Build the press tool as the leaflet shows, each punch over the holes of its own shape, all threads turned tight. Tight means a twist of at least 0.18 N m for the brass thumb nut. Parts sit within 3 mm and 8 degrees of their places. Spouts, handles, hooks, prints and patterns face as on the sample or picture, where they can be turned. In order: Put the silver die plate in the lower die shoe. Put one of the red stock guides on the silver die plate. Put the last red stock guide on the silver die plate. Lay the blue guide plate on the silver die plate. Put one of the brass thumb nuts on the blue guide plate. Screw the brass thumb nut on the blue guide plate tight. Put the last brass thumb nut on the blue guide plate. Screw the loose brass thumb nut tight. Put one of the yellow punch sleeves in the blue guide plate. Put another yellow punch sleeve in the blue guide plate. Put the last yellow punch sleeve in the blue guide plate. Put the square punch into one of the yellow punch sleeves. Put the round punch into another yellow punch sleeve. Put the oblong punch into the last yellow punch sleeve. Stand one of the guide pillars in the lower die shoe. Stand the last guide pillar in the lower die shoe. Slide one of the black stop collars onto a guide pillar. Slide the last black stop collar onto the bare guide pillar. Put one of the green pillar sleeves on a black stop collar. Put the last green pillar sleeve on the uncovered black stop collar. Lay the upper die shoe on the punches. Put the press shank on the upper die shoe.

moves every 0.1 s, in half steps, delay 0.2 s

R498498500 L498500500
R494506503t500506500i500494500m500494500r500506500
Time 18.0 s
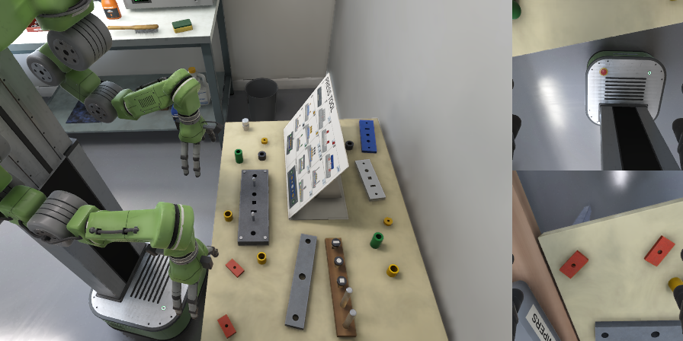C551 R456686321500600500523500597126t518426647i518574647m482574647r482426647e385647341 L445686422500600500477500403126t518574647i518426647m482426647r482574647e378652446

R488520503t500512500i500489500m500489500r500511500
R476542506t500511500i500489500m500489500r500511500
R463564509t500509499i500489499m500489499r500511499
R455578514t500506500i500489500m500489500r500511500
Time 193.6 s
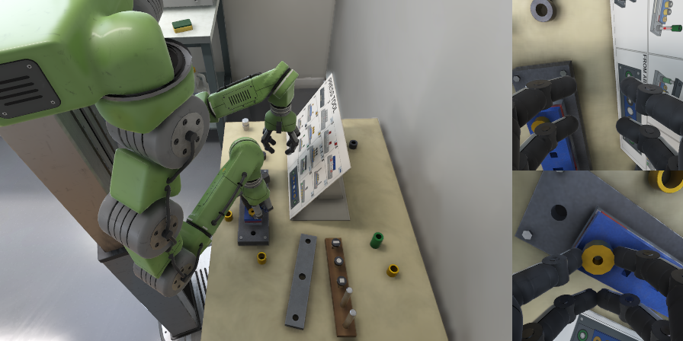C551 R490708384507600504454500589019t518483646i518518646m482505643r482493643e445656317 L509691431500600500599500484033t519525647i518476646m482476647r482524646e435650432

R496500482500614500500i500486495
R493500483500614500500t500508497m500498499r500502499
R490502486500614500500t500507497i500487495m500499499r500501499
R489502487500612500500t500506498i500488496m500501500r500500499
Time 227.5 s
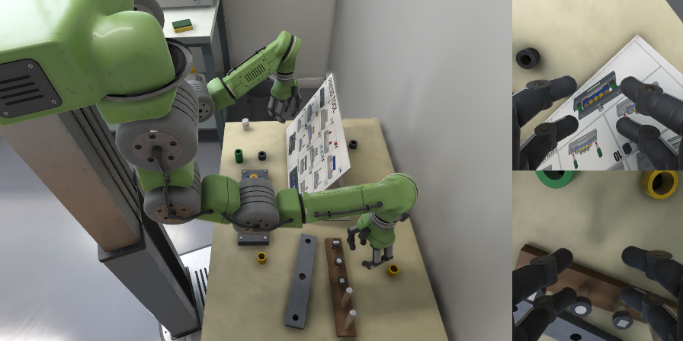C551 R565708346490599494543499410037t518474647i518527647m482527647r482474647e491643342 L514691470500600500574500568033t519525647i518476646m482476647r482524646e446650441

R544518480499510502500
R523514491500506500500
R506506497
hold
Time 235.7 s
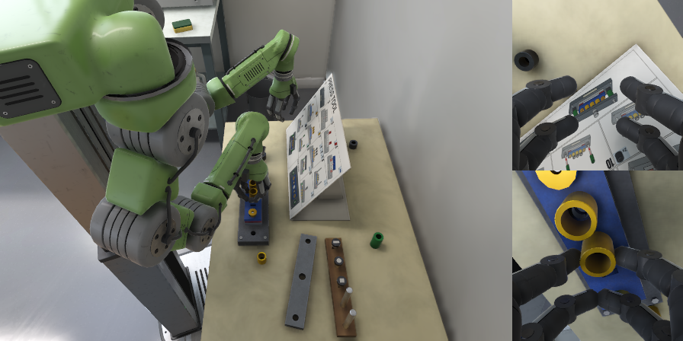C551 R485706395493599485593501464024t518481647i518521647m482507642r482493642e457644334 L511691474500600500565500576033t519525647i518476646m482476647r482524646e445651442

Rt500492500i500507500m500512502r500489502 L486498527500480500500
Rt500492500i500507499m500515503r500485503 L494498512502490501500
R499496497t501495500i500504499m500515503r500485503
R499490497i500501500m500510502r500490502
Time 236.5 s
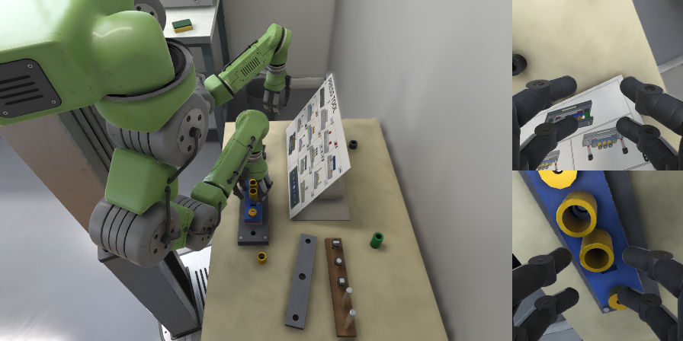C551 R485704395493599485593501464039t519473647i518527647m482525646r482475646e457643334 L508691482500600500549500587033t519525647i518476646m482476647r482524646e445651444

R530476473499546493500
R541486465498560490500
R548496460498572487500
R550500456498576487500
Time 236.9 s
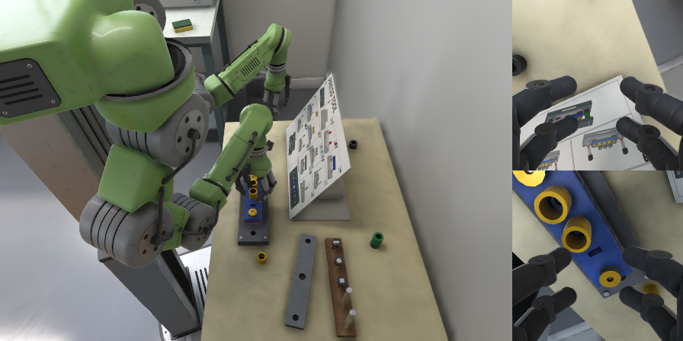C551 R490697390493599486580497440039t519473647i518527647m482526646r482473646e455641333 L508691482500600500549500587033t519525647i518476646m482476647r482524646e445651444

R551500454499578488500
R550500456500578487500
R550502456498578487500
R550502456498578490500
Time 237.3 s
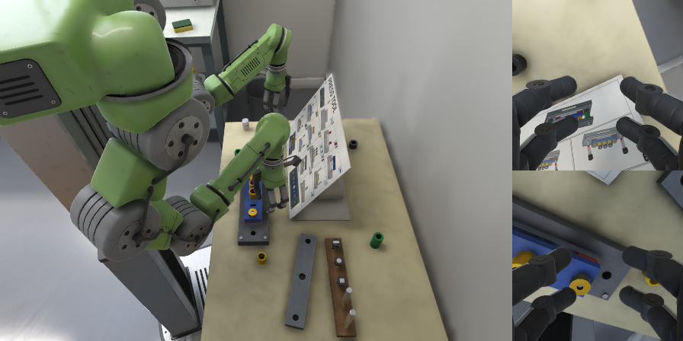C551 R502696381494599489533492406039t519473647i518527647m482526646r482473646e452644332 L508691482500600500549500587033t519525647i518476646m482476647r482524646e445651444

R552500457499578488500
R550500456499576488500
R551500454500576491500
R551500454500578491500
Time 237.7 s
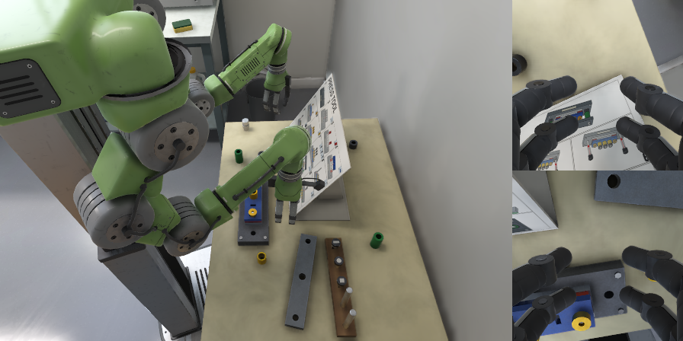C551 R512697373496600491481491402039t519473647i518527647m482526646r482473646e452646334 L508691482500600500549500587033t519525647i518476646m482476647r482524646e445651444

R550500456499578493500
R552500457501578494500
R552500457501578494500
R550502456501578494500
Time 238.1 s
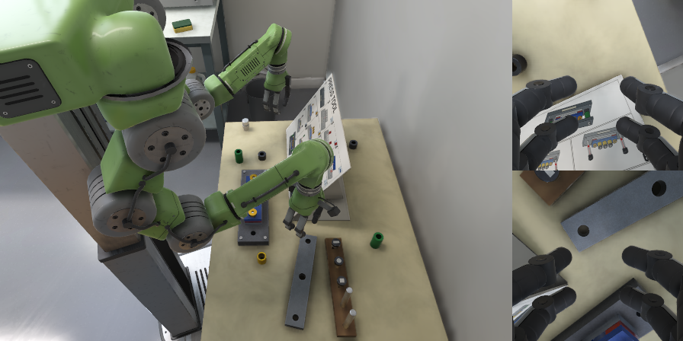C551 R523697363497600494430494429039t519473647i518527647m482526646r482473646e455649338 L508691482500600500549500587033t519525647i518476646m482476647r482524646e445651444

R550502456501578494500
R550500456501578494500
R549498458502574496500
R542500463502566496500
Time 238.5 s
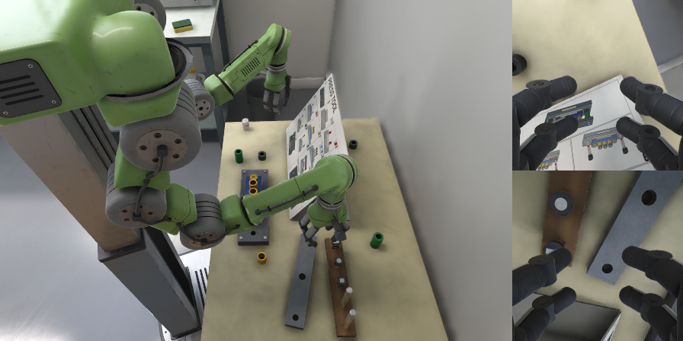C551 R536698353499600498401498489039t519473647i518527647m482526646r482473646e464653340 L508691482500600500549500587033t519525647i518476646m482476647r482524646e445651444

R534500470502554496500
R522498480501536498500
R513498489501520498500
hold
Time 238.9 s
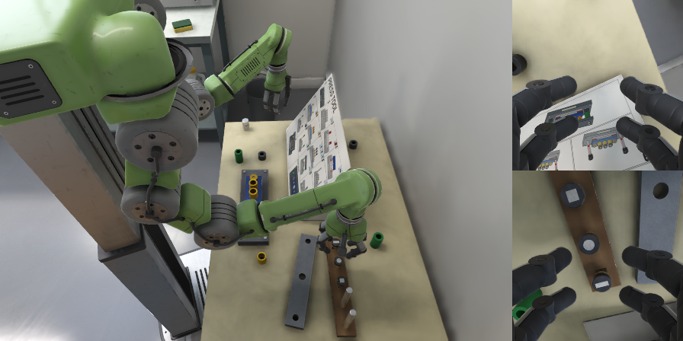C551 R545698346500600500406500534039t519473647i518527647m482526646r482473646e471654340 L508691482500600500549500587033t519525647i518476646m482476647r482524646e445651444

hold
hold
R498498499
B499501497
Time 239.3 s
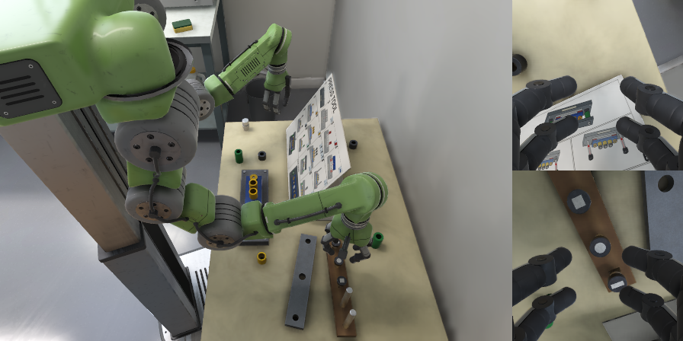C551 R546698345500600500408500539039t519473647i518527647m482526646r482473646e471654340 L508691482500600500549500587033t519525647i518476646m482476647r482524646e445651444

B494504487
B486509470
B479514454
B473518442
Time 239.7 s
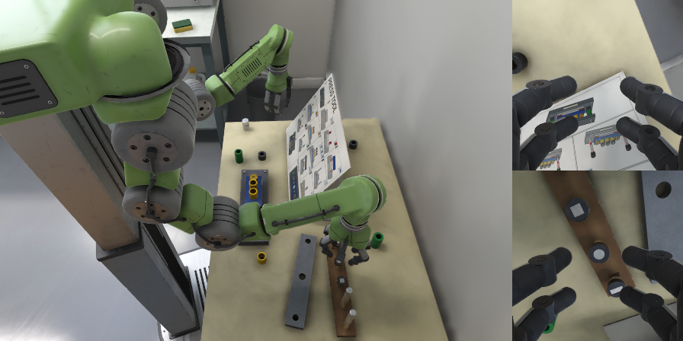C551 R543698340500600500410500543039t519473647i518527647m482526646r482473646e466654339 L510691479499600500553500585033t519525647i518476646m482476647r482524646e444651443

L488496502 B470520436
B470520435
B473518439
B477515448
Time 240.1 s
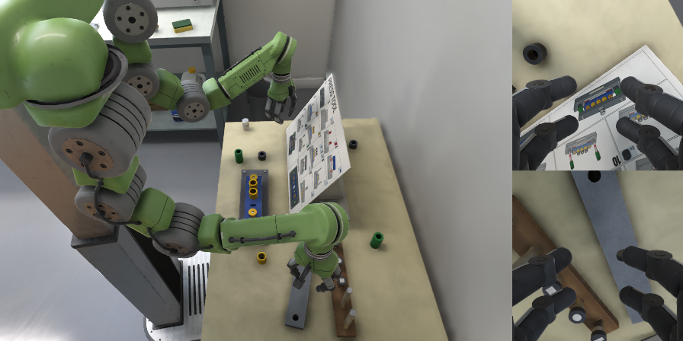C551 R517697323501600500419500559039t519473647i518527647m482526646r482473646e444654336 L511690465500600500568500574033t519525647i518476646m482476647r482524646e441651443

B483511462
B491506480
hold
hold
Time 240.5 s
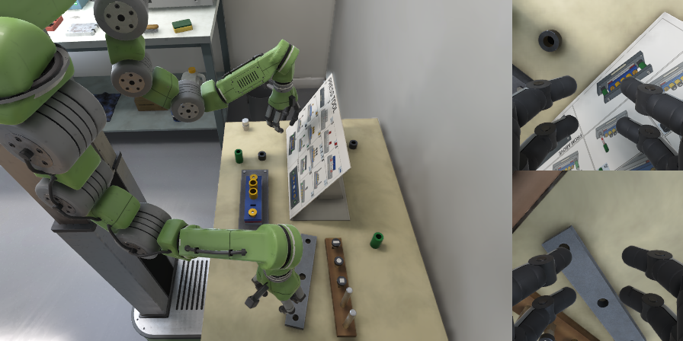C551 R501697315501600500427500568039t519473647i518527647m482526646r482473646e430654336 L512690457500600500576500565033t519525647i518476646m482476647r482524646e440651443

hold
hold
hold
hold
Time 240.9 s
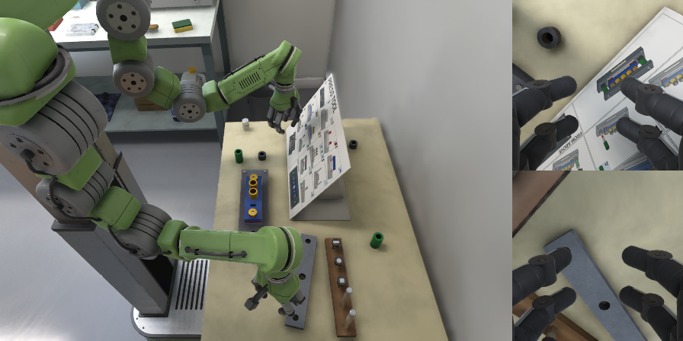C551 R503698315500600500427500568039t519473647i518527647m482526646r482473646e430654336 L513691457500600500576500565033t519525647i518476646m482476647r482524646e440651443

hold
hold
hold
hold
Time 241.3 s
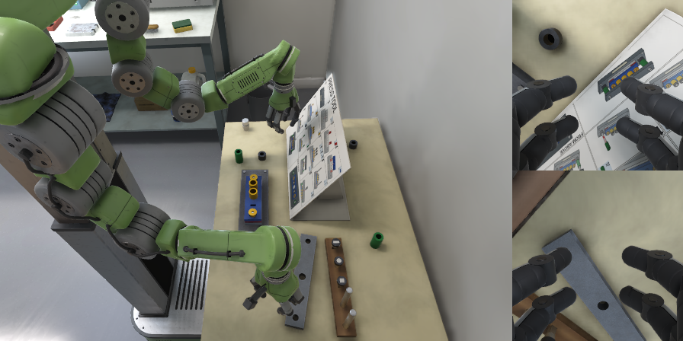C551 R502698315500600500427500568039t519473647i518527647m482526646r482473646e430654336 L512690457500600500576500565033t519525647i518476646m482476647r482524646e440651442

R497502506498508500500
R494504513496520497500
R491508523495536495500
R487514535493550493500
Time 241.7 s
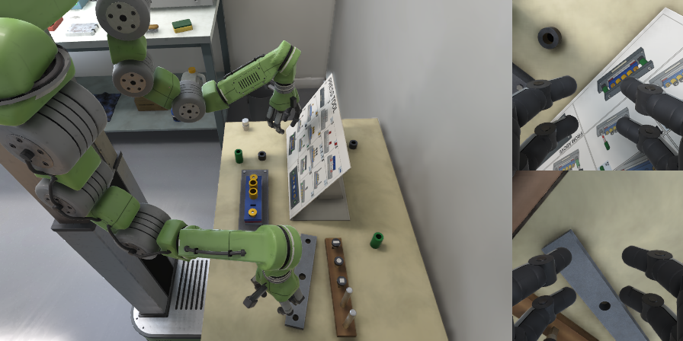C551 R502698316501600499432502573039t519473647i518527647m482526646r482473646e429655337 L512691457500600500576500565033t519525647i518476646m482476647r482524646e440651443

R486518545493564489500
R487520551492576487500
R487522553494580485500
R485524552494580481500
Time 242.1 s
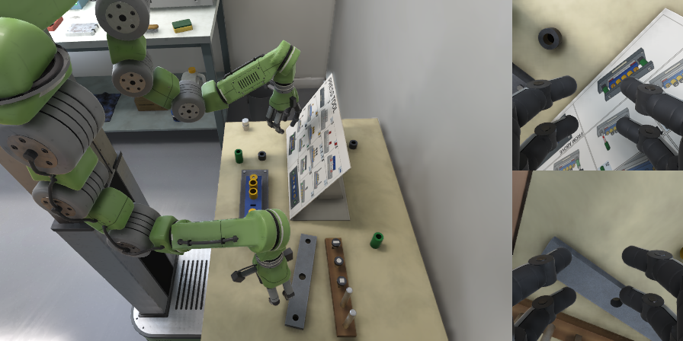C551 R500702324505600493465509593039t519473647i518527647m482526646r482473646e423657339 L512691457500600500576500565033t519525647i518476646m482476647r482524646e440651443

R485524552497580479500
R485522550497578477500
R485522550499578476500
R485522550501576476500
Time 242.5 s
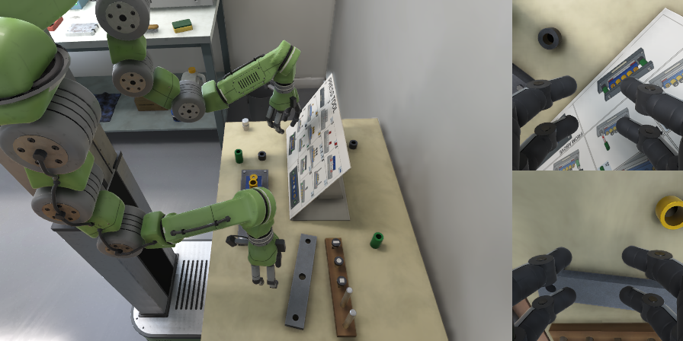C551 R497707335512598483525514596039t519473647i518527647m482526646r482473646e415660339 L512691457500600500576500565033t519525647i518476646m482476647r482524646e440651443

R488518545501568476500
R489516537501558478500
R492512527502542484500
R494506517503526490500
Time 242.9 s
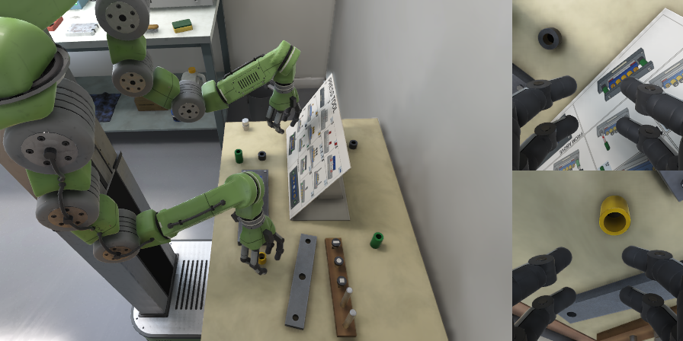C551 R495712346518594473575505566039t519473647i518527647m482526646r482473646e411662337 L512691457500600500576500565033t519525647i518476646m482476647r482524646e440651443

R495502507503512494500
hold
hold
hold
